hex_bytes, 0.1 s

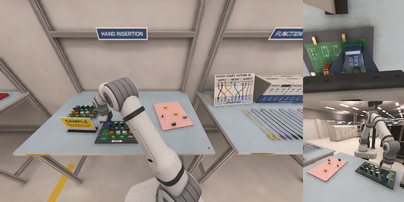R -328 619 508, 0 100 0, -1 0 100, 43. Base. Head -17 38. Camera 658, 0 61 79, 100 0 0

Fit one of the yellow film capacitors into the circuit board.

7F580376B8008008009B5800800800800800
